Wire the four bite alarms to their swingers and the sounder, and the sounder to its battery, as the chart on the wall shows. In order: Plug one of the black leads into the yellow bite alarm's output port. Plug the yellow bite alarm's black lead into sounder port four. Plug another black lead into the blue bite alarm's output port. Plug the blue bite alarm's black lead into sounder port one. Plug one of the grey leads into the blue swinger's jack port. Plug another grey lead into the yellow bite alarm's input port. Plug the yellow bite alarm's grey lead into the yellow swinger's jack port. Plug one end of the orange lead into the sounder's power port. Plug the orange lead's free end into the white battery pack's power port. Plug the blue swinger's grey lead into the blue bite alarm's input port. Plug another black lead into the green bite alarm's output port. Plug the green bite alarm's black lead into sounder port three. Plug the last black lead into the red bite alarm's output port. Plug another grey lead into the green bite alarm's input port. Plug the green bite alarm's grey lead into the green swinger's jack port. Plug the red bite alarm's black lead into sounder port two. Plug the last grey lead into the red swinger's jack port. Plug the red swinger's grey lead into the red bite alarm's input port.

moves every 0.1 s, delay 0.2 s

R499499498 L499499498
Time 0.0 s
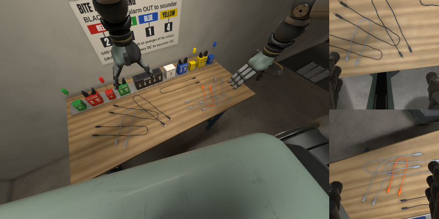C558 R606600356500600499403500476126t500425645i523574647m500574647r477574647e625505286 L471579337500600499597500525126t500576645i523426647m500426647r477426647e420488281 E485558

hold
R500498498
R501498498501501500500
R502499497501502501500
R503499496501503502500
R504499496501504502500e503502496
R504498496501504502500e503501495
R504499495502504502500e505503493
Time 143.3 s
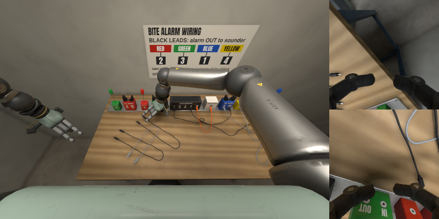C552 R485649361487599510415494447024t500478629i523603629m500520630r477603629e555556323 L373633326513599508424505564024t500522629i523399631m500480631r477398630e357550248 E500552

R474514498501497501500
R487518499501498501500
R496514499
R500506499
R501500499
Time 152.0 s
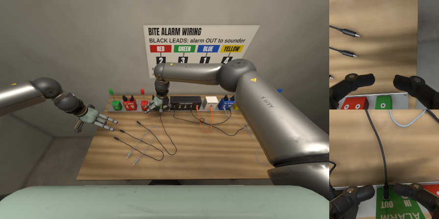C552 R499643362495600505400495492025t500478629i523601630m500520630r477601630e564547323 L414641337507599515401505515024t500522629i523399631m500480631r477398630e365547272 E500552

R559495483500492501500 L559509515501478499500
R559497482500492500500 L559510515501478500500
R558496482501492500500 L557510515501478500500
R557496483501493500500 L553509514501479500500
R557496482501493500500 L544513510501483500500
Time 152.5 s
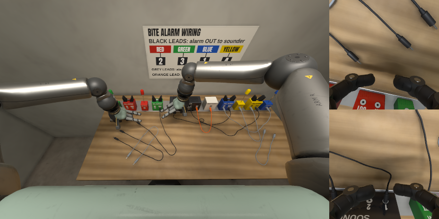C552 R529641353493600506403495478024t500478629i523602630m500520630r477603629e595544316 L444648346500598517403505475024t500522629i523399631m500480631r477398630e384550300 E500552

R556495483501492500500e547495469 L531516507501489500500e534510521
R556495483501492500500e544494466 L516519503501494500500
R555495483501493500500e542497463 L506517501501497499500
R556496483501492500500 L500511499
R556496484501492500500 L499503499
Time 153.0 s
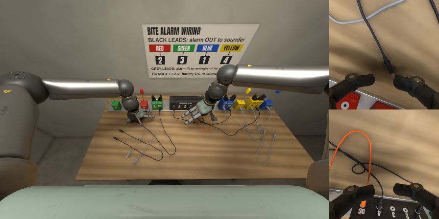C552 R560638345492599507407495464024t500478629i523602630m500520630r477603629e621540297 L459656350496598518410505456024t500522629i523399631m500480631r477398630e399555311 E500552

R557496484501493500500
R557496484501493500500
R556496484501492501500
R557496484501492500500e520505458
R557496484502492500500
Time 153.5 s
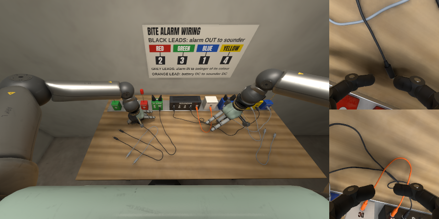C552 R592636337489599508413494451024t500478629i523602630m500520630r477603629e639544272 L459657350497598518410505456024t500522629i523399631m500480631r477398630e399555312 E500552

R556496484502492500500
R555496484501492500500
R551496486501493500500
R542497488501495500500
R528497491501496499500
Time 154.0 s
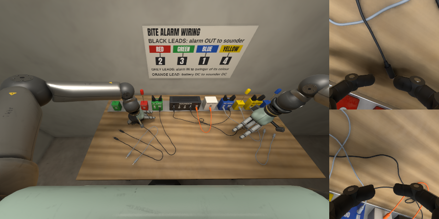C552 R623635328486599509421495438024t500478629i523602630m500520630r477603629e646549251 L459658350497598518410505456024t500522629i523399631m500480631r477398630e399556312 E500552

R513498496
R503499498
L499500499
hold
hold
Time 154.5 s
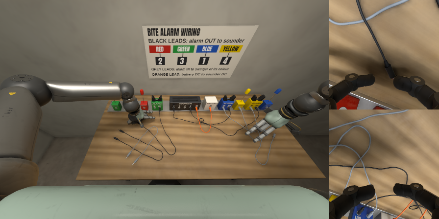C552 R631635326487599509424495435024t500478629i523602630m500520630r477603629e646550247 L459658350497598518410505456024t500522629i523399631m500480631r477398630e399556312 E500552

hold
R498498499 L498499499
R497498499
L498499498
hold
hold
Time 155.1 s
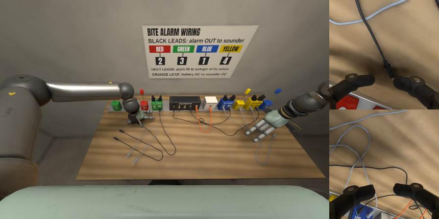C552 R630635326487599509424495436024t500478629i523602630m500520630r477603629e646550247 L459658350497598518410505456024t500522629i523399631m500480631r477398630e399556312 E500552

hold
Re500506503 L500506499
L501513498
L501514497
L501511498500500500500
L500511497
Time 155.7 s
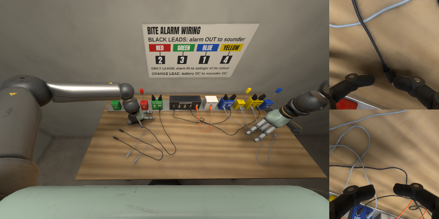C552 R630633326487599509424495436024t500478629i523602630m500520630r477603629e646550247 L459660349497598518410505456024t500522629i523399631m500480631r477398630e399557312 E500552

R499499499 L499510498t500498500i500498498m500502500
L498506500t500495500m500505500
Lm500505500
Lm500505500
L500502499t500498501m500505500
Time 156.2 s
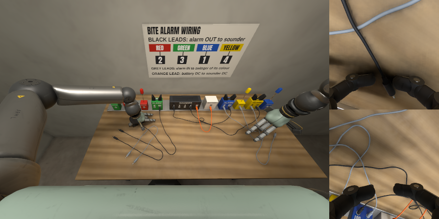C552 R630633326487599509424495436024t500478629i523602630m500520630r477603629e646550248 L459664349497598518410505456019t500519628i523400632m500482631r477398630e400560312 E500552

Lt500498501m500505500
Lt500497501m500505500
Lt500497501m500505500
Lt500497501m500505500
Lt500499499m500504497
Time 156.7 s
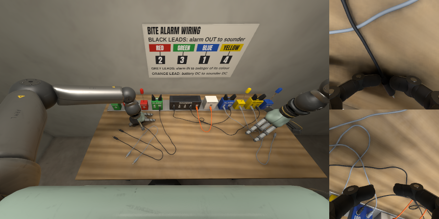C552 R630633326487599509424495436024t500478629i523602630m500520630r477603629e646550248 L459664349497598518410505456009t500516628i523400632m500489631r477398630e400560312 E500552

Lt500493496i500501500m500512492r500502502
Lt500489493i500503503m500518486r500505504
Lt500488493i500506505m500518487r500508506
Lt500487493i500507506m500519487r500507505
Lt500487493i500508506r500507505
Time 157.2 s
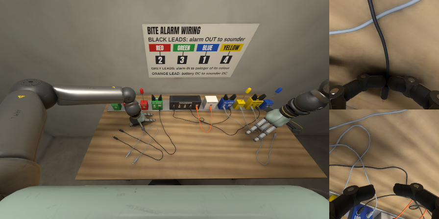C552 R630633326487599509424495436024t500478629i523602630m500520630r477603629e646550248 L460664349497598518410505456000t500513627i523401632m500495628r477402633e400560312 E500552

Lt500487493i500508506m500520486r500507504
Lt500487492m500521485r500507504
L498499498t500487492r500507504
L498490498t500486492m500522484r500507504
L499478499
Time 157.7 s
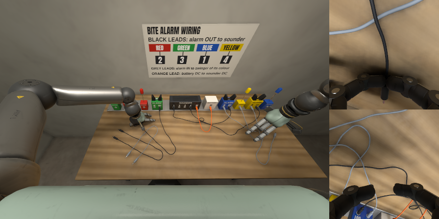C552 R630633326487599509424495436024t500478629i523602630m500520630r477603629e646550248 L460664349498598518410506456000t500512627i523403634m500495629r477413640e399560312 E500552

L502462500t500487493i500507504m500520486r500507503
Re500499501 L509454500499502500500t500490495i500507504m500516490r500506503e503473503
L527466502499505497500t500493496i500507504m500512492r500506502e513481509
L546485503499508495500t500491495i500507504m500515490r500502501e526495513
L555496505498510494500i500506503m500514491e534502516
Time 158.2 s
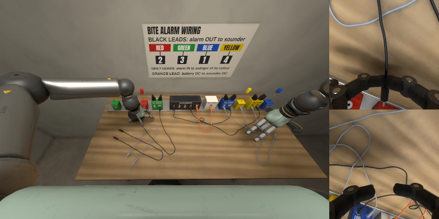C552 R630633326487599509424496436024t500478629i523602630m500520630r477603629e646550247 L463648350499598518410506458000t500511628i523414641m500495630r477422645e401550313 E500552

L556500506498510494500t500493496m500512493
L556502505498510493500
L555501504498511493500i500502501
L556501504498511493500i500502501
L557501505498511493500r500499500e544506509
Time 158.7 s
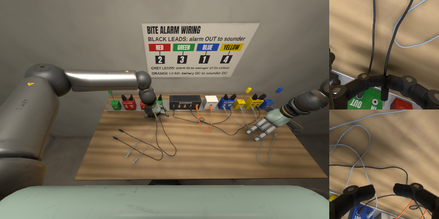C552 R630633326487599509424495436024t500478629i523602630m500520630r477603629e646550247 L493646352513598513404515475000t500511629i523420644m500495631r477423645e420553320 E500552

L557502505497511494500e547505506
L555502506497510494500t500492495m500513491e547505503
L554503506497510494500t500492496m500512492
L548504507498509494500t500492495m500513491
L534508509499507496500t500490494m500515489
